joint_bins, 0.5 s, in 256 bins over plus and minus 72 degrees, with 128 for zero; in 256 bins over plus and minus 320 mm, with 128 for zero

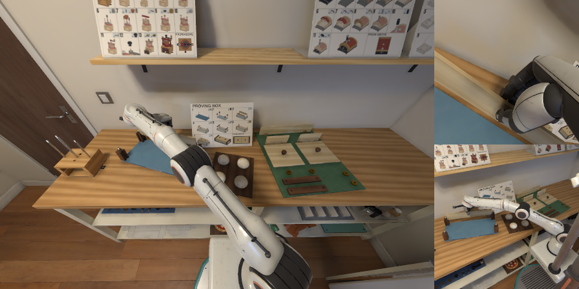R joints -45 61 36 -63 77 50, 745 503 1018, 11 -4 -99, 96 -25 12, 3, tips 22 52 177, 34 77 178, 9 76 177, -14 61 79, -31 59 72. Torso joints 544. Base. Head 0 44. Camera 24 159 1614, 72 0 -70, 0 -100 0

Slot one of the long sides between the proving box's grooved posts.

129 129 130 131 125 130 1 128 128 128 128 128 128 128 128 128 128 128 128 128 128 128 128 128 128 128 128 128
